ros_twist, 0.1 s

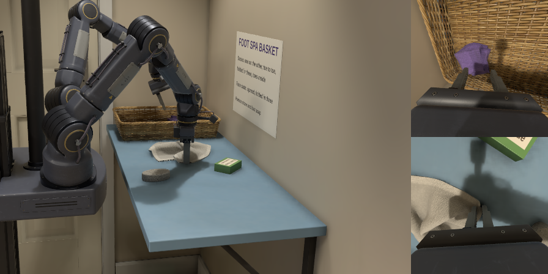R 447 -12 15, 0 0 -100, -24 -97 -1, 12. L 488 454 108, 39 10 -92, -92 9 -38, 52. Base. Camera 49 -1615 538, 27 93 -26, 96 -27 4

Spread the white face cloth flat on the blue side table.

right_twist: {linear: {x: 0.003, y: 0.017, z: 0.000}, angular: {x: -0.03, y: -0.01, z: 0.01}}
right_gripper: {position: 0.007}
left_twist: {linear: {x: -0.062, y: -0.126, z: 0.106}, angular: {x: -0.26, y: 0.40, z: 0.83}}
left_gripper: {position: 0.047}
cmd_vel: {linear: {x: 0.000, y: 0.000}, angular: {z: 0.00}}
